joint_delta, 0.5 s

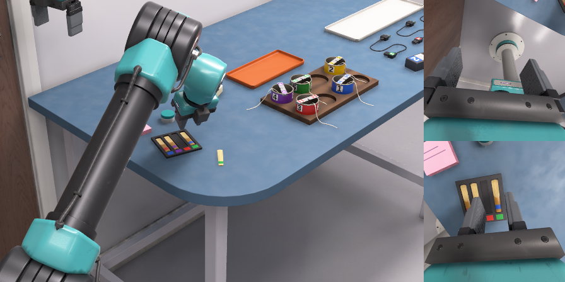R joints -19 59 77 3 28 134, 758 41 68, 25 43 -87, 87 -49 0, 34. L joints -7 25 92 -22 67 16, 620 307 302, 0 0 -100, 0 -100 0, 94. Camera -454 -813 943, 71 46 -53, 55 -84 1

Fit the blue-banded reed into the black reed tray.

R502434572504495492531
